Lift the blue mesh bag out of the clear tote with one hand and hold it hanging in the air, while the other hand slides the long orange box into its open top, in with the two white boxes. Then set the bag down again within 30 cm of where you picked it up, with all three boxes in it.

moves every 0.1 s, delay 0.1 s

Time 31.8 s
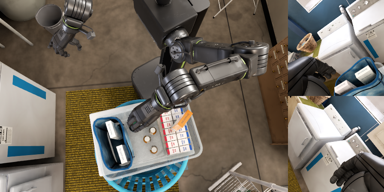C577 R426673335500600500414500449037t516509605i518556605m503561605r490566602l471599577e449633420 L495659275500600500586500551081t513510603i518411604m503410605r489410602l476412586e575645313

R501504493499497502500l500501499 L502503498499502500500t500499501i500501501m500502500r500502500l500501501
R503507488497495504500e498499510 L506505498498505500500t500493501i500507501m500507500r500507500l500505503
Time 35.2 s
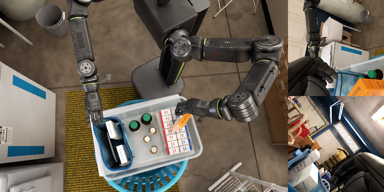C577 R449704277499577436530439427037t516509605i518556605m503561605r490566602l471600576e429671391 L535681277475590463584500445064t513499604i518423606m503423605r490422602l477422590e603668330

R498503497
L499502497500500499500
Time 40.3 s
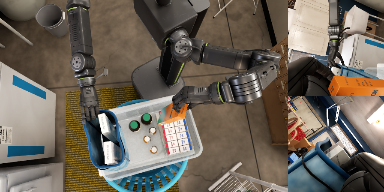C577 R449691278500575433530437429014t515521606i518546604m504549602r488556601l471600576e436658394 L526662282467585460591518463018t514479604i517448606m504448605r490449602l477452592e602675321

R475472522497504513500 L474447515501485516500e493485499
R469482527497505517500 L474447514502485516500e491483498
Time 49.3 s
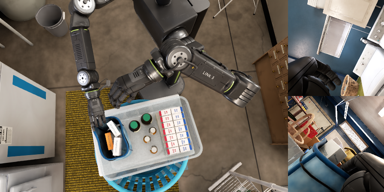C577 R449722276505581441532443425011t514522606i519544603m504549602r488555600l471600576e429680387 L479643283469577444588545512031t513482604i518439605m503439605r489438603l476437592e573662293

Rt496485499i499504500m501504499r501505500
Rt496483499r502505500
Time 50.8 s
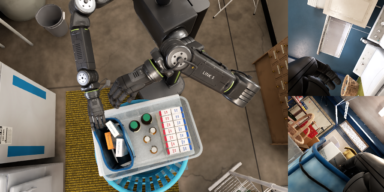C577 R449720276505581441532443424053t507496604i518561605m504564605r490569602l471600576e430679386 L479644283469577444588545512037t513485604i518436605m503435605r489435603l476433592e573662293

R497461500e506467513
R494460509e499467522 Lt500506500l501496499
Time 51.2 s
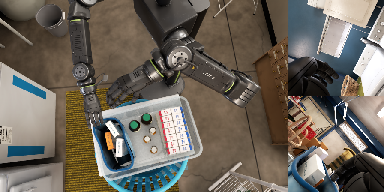C577 R448707278505581441532443425053t507496604i518561605m504564605r490569602l471600576e433668389 L479643283469577444588545512061t512498604i518424605m503424605r489423603l477422591e573662293

R483476539500500500500e482473549
R485483536e483479545
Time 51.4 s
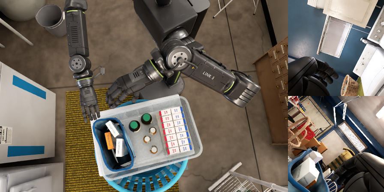C577 R445702285505580441532443425053t507496604i518561605m504564605r490569602l471600576e431663394 L479644283469577444588545512062t512498604i518424605m503423605r489423603l477422591e573662293

R489489527e488484536
R494495514e493489524
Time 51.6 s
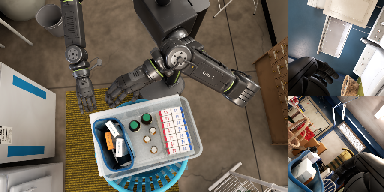C577 R443698292505580440532442425053t507496604i518561605m504564605r490569602l471600576e428660402 L479643283469577444588545512062t512498604i518424605m503423605r489423603l477422591e573662293

Re496494515
hold
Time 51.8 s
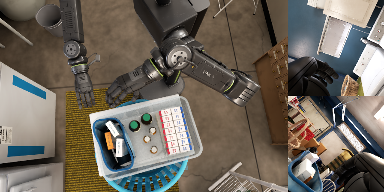C577 R442697295505580441532442425053t507496604i518561605m504564605r490569602l471600576e427658405 L479643283469577444588545512062t512498604i518424605m503423605r489423603l477422591e573662293

hold
hold
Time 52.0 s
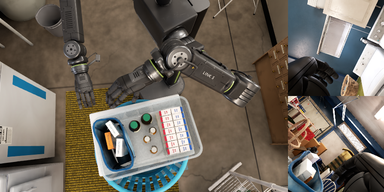C577 R442697294505580441532443425053t507496604i518561605m504564605r490569602l471600576e427657406 L479644283469577444588545512062t512498604i518424605m503423605r489423603l477422591e573663293

hold
hold
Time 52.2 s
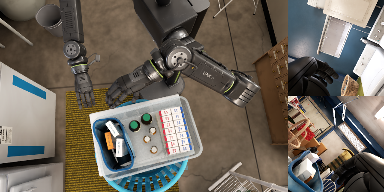C577 R442697294505581441532443425053t507496604i518561605m504564605r490569602l471600576e427657406 L479644283469577444588545512062t512498604i518424605m503423605r489423603l477422591e573662293

R498501498
L499501498
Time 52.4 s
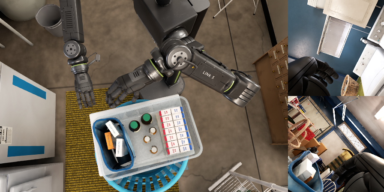C577 R442697295505580441532443425053t507496604i518561605m504564605r490569602l471600576e427657406 L479643283469577444588545512062t512498604i518424605m503423605r489423603l477422591e573662293

hold
hold
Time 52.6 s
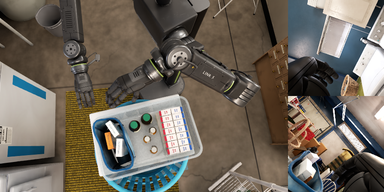C577 R442697295505580441532443425053t507496604i518561605m504564605r490569602l471600576e427657406 L479643283469577444588545512062t512498604i518424605m503423605r489423603l477422591e573662293

hold
R499501498 L500501498
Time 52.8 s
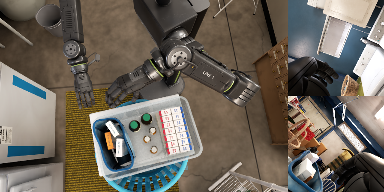C577 R442697295505581441532443425053t507496604i518561605m504564605r490569602l471600576e427657406 L479643283469577444588545512062t512498604i518424605m503423605r489423603l477422591e573662293

hold
hold
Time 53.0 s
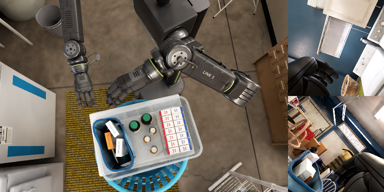C577 R442697295505580441532443425053t507496604i518561605m504564605r490569602l471600576e427657406 L479643283469577444588545512062t512498604i518424605m503423605r489423603l477422591e573662293

done
